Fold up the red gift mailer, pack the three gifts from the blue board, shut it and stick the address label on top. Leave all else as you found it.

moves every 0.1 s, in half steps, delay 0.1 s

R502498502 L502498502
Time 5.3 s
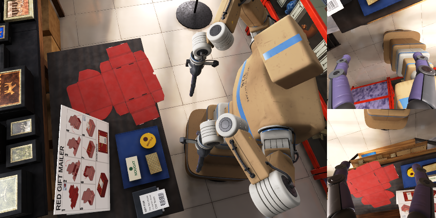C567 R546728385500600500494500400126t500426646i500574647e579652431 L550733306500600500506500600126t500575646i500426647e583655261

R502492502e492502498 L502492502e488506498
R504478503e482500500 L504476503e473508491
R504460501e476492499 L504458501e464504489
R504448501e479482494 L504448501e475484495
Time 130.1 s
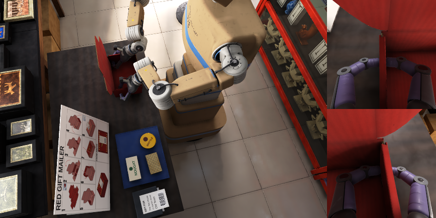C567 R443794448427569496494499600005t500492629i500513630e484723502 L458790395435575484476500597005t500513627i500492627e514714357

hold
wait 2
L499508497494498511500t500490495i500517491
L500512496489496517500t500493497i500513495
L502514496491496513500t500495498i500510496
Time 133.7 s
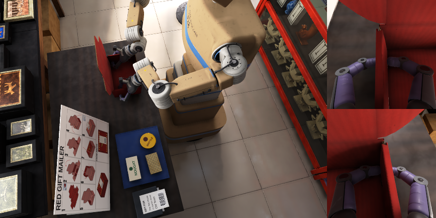C567 R443794448428569497495498600005t500492629i500513630e484723501 L457792395435574483476502597012t500517628i500488628e514714359

Lt500499500
L504498502498500508500t500496500i500503500
L505494503497500510500t500492497i500510496
L505490503497498514500t500488494i500516491
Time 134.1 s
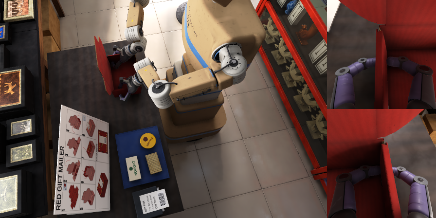C567 R443794448428569497495498600005t500492629i500513630e484723501 L457792395434573482476502597010t500516629i500489629e514715359

L504488505496498516500i500516490
L504488505497498514500t500490496i500517490
L503492504i500518489
Lt500490495
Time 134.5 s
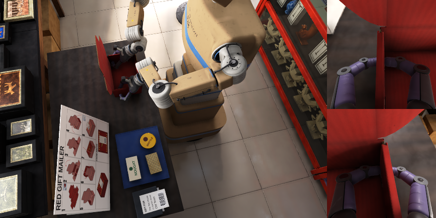C567 R443793448427568497494499600005t500492629i500513630e484723501 L458790395430568480474502597004t500511628i500491629e514716360

Lt500490494i500519487
hold
L501496503
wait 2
L501500503
L502504501t500492496i500515490
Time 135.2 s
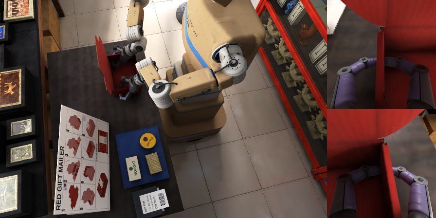C567 R443793448427569497494498600005t500492629i500513630e484723501 L458790395430568480475502597004t500511629i500491630e514716360

L504508502t500494497i500513492
L504510502t500496498i500511493
L504514502i500510494
L504516502t500497499i500509495
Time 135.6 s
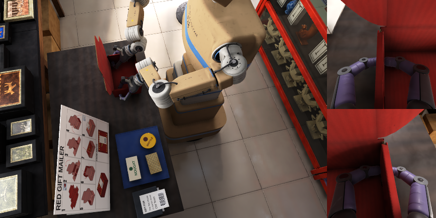C567 R443794448428569497495498600005t500492629i500513630e484723501 L457791395430569480475502597004t500511629i500490630e514716360

L504520502i500507497
L504522502
Li500506497
L504522500t500498499
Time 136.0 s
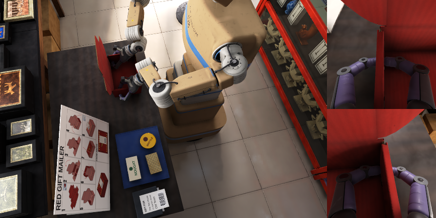C567 R443794448428569497495498600005t500492629i500513630e484723501 L457791395431570480474502597005t500511629i500490630e514716360

hold
Li500506498
Lt500499500i500505499
Li500502500
L504522500t500501500i500499500
Lt500503500i500497500
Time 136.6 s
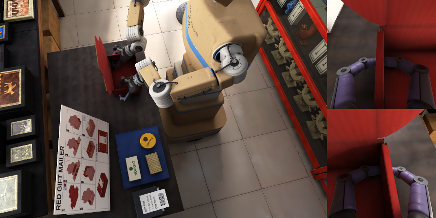C567 R443794448428569497495498600005t500492629i500513630e484723501 L457791395431570481474502597005t500511629i500490630e514716360

hold
hold
hold
hold
hold
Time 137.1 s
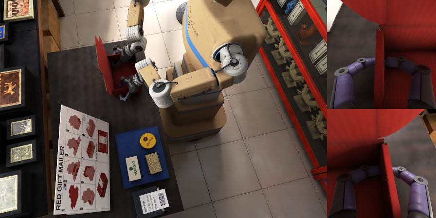C567 R443794448428569497495498600005t500492629i500513630e484723501 L457792395432571481475502597011t500514628i500487630e514716360

L504522500
Li500499500
Lt500501501
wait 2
L504522497i500499501
L504524497
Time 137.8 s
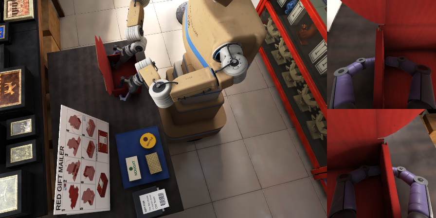C567 R443794448428569497495498600005t500492629i500513630e484723501 L457792396432571481475501597012t500515629i500486630e514716360

hold
hold
R501498498500500500500 L500498500500500500500
hold
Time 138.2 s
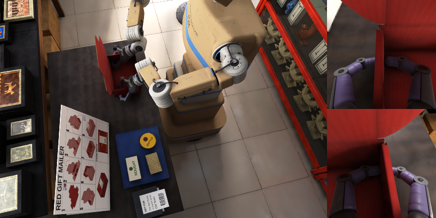C567 R443794448428569497495498600005t500492629i500513630e484723501 L457792396432571481475501597013t500515629i500485631e514716360

L498498499
R504498502 Lt500500501
hold
hold
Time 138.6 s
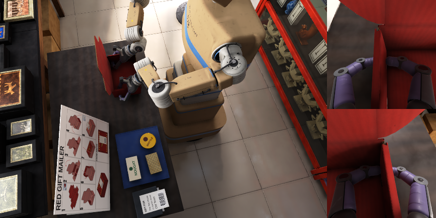C567 R443794448428569498495498600005t500492629i500513630e484723501 L457792396433572482475501597014t500516630i500485631e514715360

L504496500499502506500i500505500
L505492498497504510500
L506490497496504512500t500499499i500501499
L505490498497504510500t500494496i500507495
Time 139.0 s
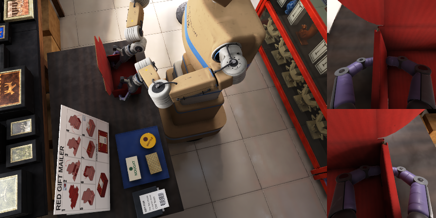C567 R443794448428569498495498600005t500492629i500513630e484723501 L457791395431570482476502597013t500516631i500486632e514715359

L503494499498502508500t500489493i500514490
L503496499t500486492i500518488
Lt500490495
Lt500492496i500518488
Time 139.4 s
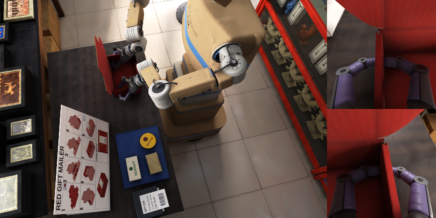C567 R443794448428569498495498600005t500492629i500513630e484723501 L457790395428567481477502597005t500510627i500489629e514715359

Lt500492496
Lt500491496i500519488
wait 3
L502504501t500494497i500516490
L502508501t500496498i500513492
L503512499t500497499i500511493
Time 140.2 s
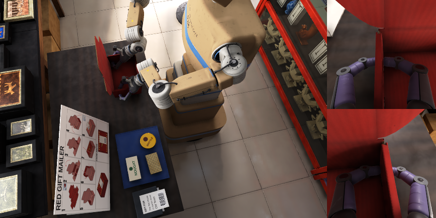C567 R443794448428569498495498600005t500492629i500513630e484723501 L457790395428567481477502597004t500509628i500489630e514715359

L503516499t500498500i500510494
L503520499t500497499i500508496
L504524502t500498499
L504524500499502506500i500507497
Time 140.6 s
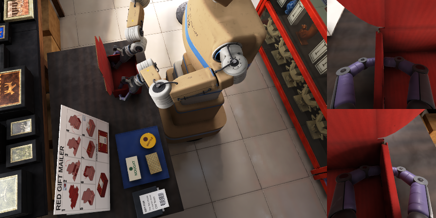C567 R443794448428569498495498600005t500491629i500513630e484723500 L457791395428567481476502597004t500510628i500489630e514715359

L504522500498502508500
L503522499499502511500
Li500506498
R500498500500500500500 L500498500500500500500t500499500
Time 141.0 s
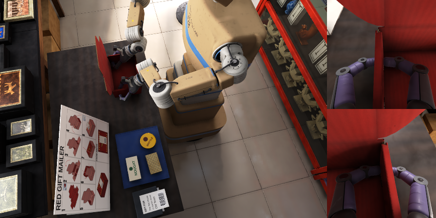C567 R443794448428569498495498600005t500492629i500513630e484723500 L457791395429568481476502597005t500510628i500488630e514715359

hold
hold
L504498502
hold
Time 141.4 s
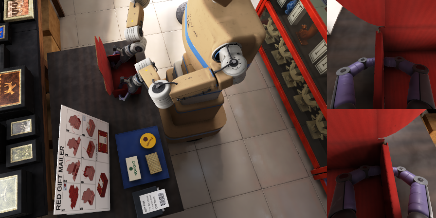C567 R443794447428569498495498600005t500492629i500513630e484723500 L457791395431570481476503597005t500510628i500489630e514715359

hold
L504504502502502505500
L504512502504506509500i500505498
L504522502501504510500
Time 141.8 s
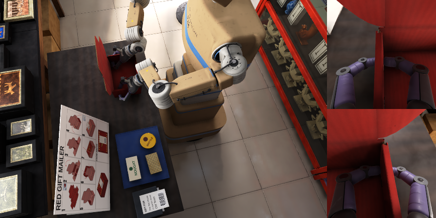C567 R443794448428569498495498600005t500492629i500513630e484723500 L457791395430569482477501597005t500510628i500488630e514715359

L504530500499502511500
L504532500
R500498500500500500500 L500498500500500500500
hold
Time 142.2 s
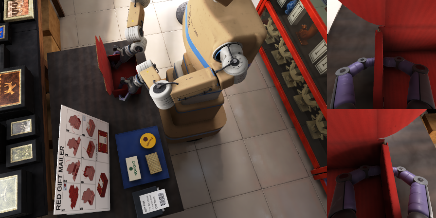C567 R443794448428569498495497600005t500492629i500513630e484723500 L457792395431570483477500597005t500510628i500488630e514715358

Li500505498
hold
L502498501
hold
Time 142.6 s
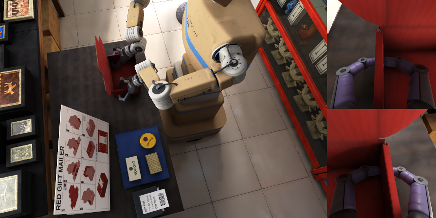C567 R443794448428569499495497600005t500492629i500513630e484723500 L456792395431570483477501597005t500510629i500488630e514715358

L504504502
L504508502498502508500
L504512502495502509500
L504518500
L504518500497500510500
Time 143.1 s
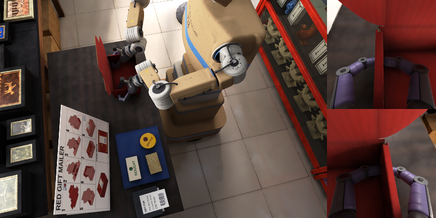C567 R443794448428569499495497600005t500492629i500513630e484723500 L456792395430570483477501597005t500510629i500488630e514715358

hold
hold
L504524500497502514500
L504528500495502518500
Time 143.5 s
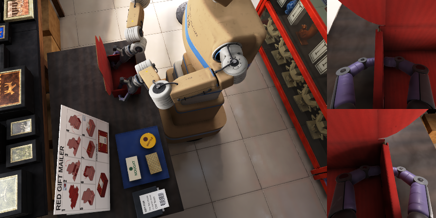C567 R443794448428569499495497600005t500492629i500513630e484723500 L456792395431570483477501597005t500510629i500488630e514715358

R500498500500500500500 L500498500500500500500
L500498500500500500500
hold
hold
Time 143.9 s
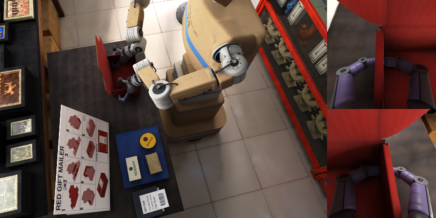C567 R443794448428569499495496600005t500492629i500513630e484723500 L456792395434573483477502597005t500511629i500489630e514715358

hold
R504498500499500497500
R504498500502500488500t500508495i500483490 L504502502t500498499i500506497
R504498500504498475500t500506496i500486492 L504504500t500497499i500507497
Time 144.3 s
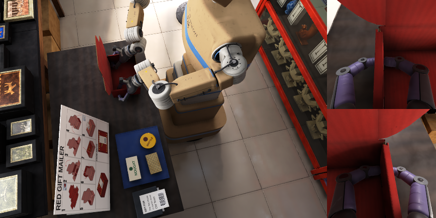C567 R443794448428570499495496600005t500492629i500513630e484723500 L456792395432571483477502597005t500511629i500489630e514715358

R503498499505494469500t500505497i500488493 L504506500
R503498499502488471500t500504497i500490494
R503496499498482483500t500503498i500491495 L504506500
R501496498494478494500
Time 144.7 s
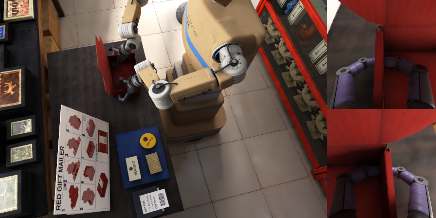C567 R443794448442582499490495599005t500492629i500513630e483720500 L456792395432571483477502597005t500510629i500489630e514715358

R501496498493484508500i500492496
R501496498493494517500t500502499i500493497
hold
R503498499499500506500
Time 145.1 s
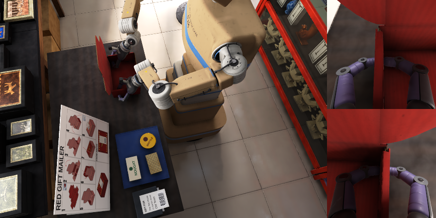C567 R443794448441580489480498598005t500491629i500513629e481719508 L456792395432571483477502597005t500510629i500489630e514715358

hold
hold
Ri500494497
R503498499499500506500
R503500499497500510500i500495497
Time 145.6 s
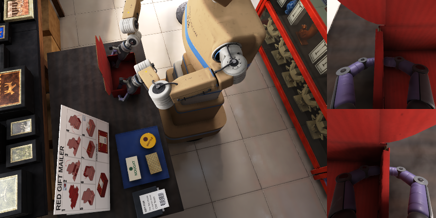C567 R443794448440579489480498598005t500491629i500513630e481719508 L456792395432571483477502597005t500510629i500489630e514715358

R503502499495500513500t500502499
R504504500494498515500
R506510501495498518500t500501499i500495498 L504506502
R507520499498500521500
